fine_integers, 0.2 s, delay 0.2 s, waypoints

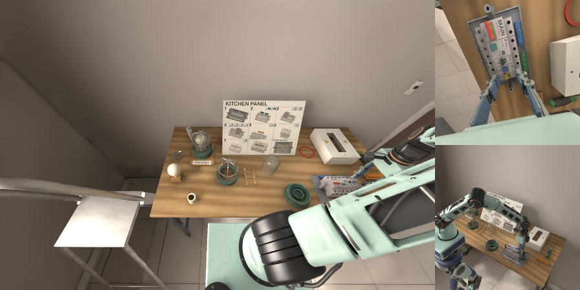R 283 -503 86, -1 -1 -100, 100 0 -1, 44. Base. Head 0 50. Camera -5 138 686, 64 0 -77, 0 -100 0
28296,-50294,8594,22164,22181,-209,4352,0,0,0,-8,8780

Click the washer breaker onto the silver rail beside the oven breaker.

28380,-50110,8590,22290,22102,-180,3524,-5,-30,0,96,8740
